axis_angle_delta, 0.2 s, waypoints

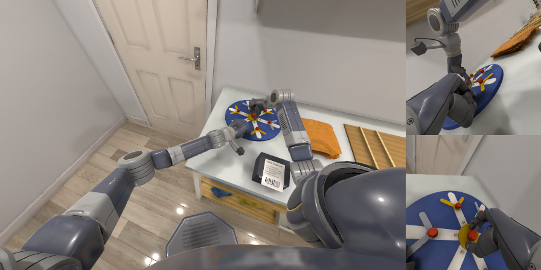R 588 -416 33, -1 0 -100, 99 -10 -1, 28, tips 15 25 124, 24 68 126, 6 68 125, -9 40 65, -22 39 59. L 489 -323 19, 25 -48 -84, -39 74 -54, 0, tips 21 -44 80, 17 -51 125, 6 -43 74, -10 -40 66, -22 -38 60. Base. Head -12 53. Camera 104 -15 584, 59 -13 -80, -21 -98 0

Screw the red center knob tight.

right position: 0.1 -0.2 0.0; rotation: 0.02 -0.01 1.00 26.6; gripper: 2.8; thumb: 0.0 0.0 0.0; index: 0.0 -0.1 0.0; middle: 0.0 0.0 0.0; ring: 0.0 0.0 0.0; little: 0.0 0.0 0.0
left position: 0.1 0.0 -1.0; rotation: 0.92 0.27 0.28 1.1; thumb: 0.0 0.0 0.0; index: 0.0 -0.3 0.0; middle: 0.0 0.0 0.0; ring: 0.0 -0.1 0.0; little: 0.0 0.0 0.1
base: 0.0 0.0 0.0
